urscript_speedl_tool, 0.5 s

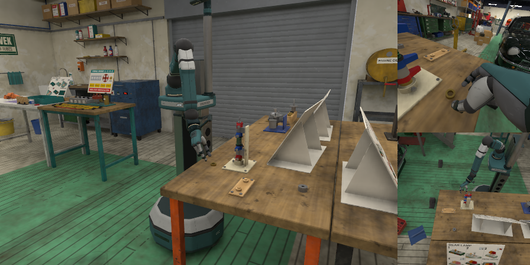R 29 431 1166, 50 85 -18, -35 0 -94, 27, tips 15 17 124, 15 76 125, 6 43 74. Base. Camera 471, -1 26 97, 100 2 0

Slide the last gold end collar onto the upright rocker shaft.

speedl(in_tool([0.013, 0.005, 0.062, 0.03, 0.00, -0.05]), a=5)
rq_move(182)
set_thumb([0.000, 0.000, 0.000])
set_index([0.000, 0.000, 0.000])
set_middle([0.000, 0.000, 0.000])
set_base([0.000, 0.000, 0.000])
